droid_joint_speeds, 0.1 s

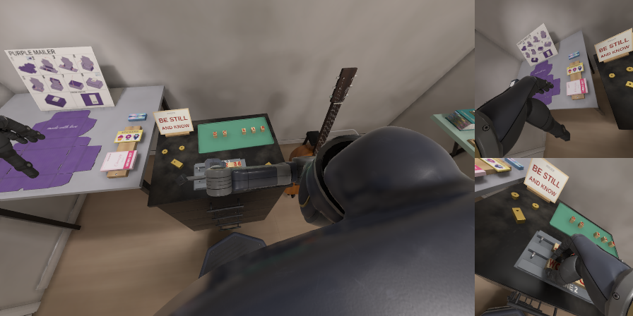R joints 48 37 -108 118 -2 -96 92, 392 -85 858, 6 14 -99, 92 -39 0, 10, tips 15 29 124, 15 64 125, 6 44 67, -10 41 59, -22 40 54. L joints 55 84 -54 101 66 -97 35, 511 264 1141, 0 0 -100, -100 0 0, 96, tips 15 12 123, 21 -106 124, 4 -106 125, -13 -107 122, -28 -104 102. Torso joints 596. Base. Head -31 57. Camera 94 -35 1443, 47 -28 -84, -51 -86 0

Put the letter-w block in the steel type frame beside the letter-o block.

[0.04, 0.01, -0.04, 0.01, 0.00, 0.02, 0.01, 1.00, 0.000, 0.000, 0.000, 0.000, 0.000, 0.000, 0.000, 0.000, 0.000, 0.000, 0.000, 0.000, 0.000, 0.000, 0.000, 0.00, 0.00, 0.00, 0.00, 0.00, 0.00, 0.00, 0.00, 0.000, 0.000, 0.000, 0.000, 0.000, 0.000, 0.000, 0.000, 0.000, 0.000, 0.000, 0.000, 0.000, 0.000, 0.000, 0.000, 0.000, 0.000, 0.00, 0.00, 0.00]
